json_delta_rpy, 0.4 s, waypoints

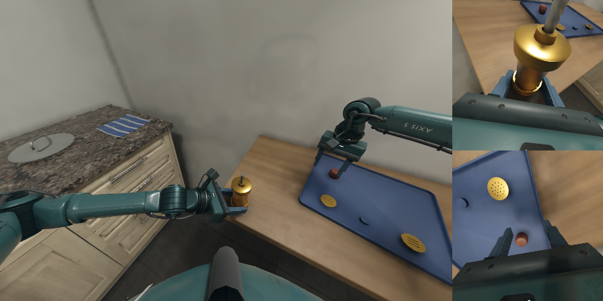R 487 -355 76, -1 0 -100, 68 73 0, 64. L 391 -40 19, 31 -81 -50, -93 -36 0, 57. Base. Camera 115 0 452, 78 0 -63, 0 -100 0

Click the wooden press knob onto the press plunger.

{"right": {"position": {"x": 18.2, "y": -59.2, "z": -13.6}, "rotation": {"roll": -0.3, "pitch": -0.3, "yaw": 4.4}}, "left": {"position": {"x": 0.1, "y": -0.2, "z": 0.4}, "rotation": {"roll": -0.2, "pitch": 0.1, "yaw": 0.0}, "grip": 0.43}, "base": {"forward": -0.1, "left": 0.0, "turn_left": 0.0}}
